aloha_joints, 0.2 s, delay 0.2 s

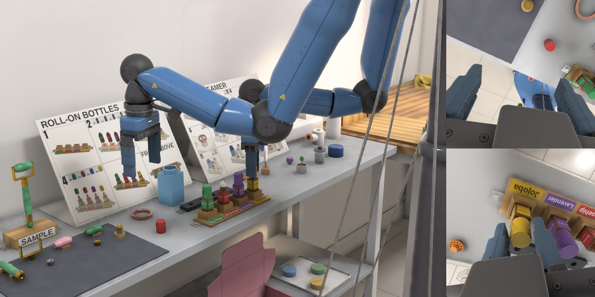R joints -27 0 99 0 -99 -167, 401 -55 91, 0 0 -100, -24 97 0, 33. L joints 12 18 97 0 -115 -12, 522 309 207, 0 0 -100, 0 -100 0, 94. Torso joints 818. Base. Camera -252 1427 681, 43 -85 -31, -90 -45 -1
[0.208, 0.318, 1.690, 0.000, -2.008, -0.208, 1.00, -0.465, 0.008, 1.724, -0.003, -1.734, -2.920, 0.35, 0.818, 0.000, 0.000, 0.000]

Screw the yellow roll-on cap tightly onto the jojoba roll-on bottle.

[0.208, 0.318, 1.690, 0.000, -2.008, -0.208, 1.00, -0.464, 0.009, 1.722, -0.003, -1.734, -2.927, 0.00, 0.818, 0.000, 0.000, 0.000]
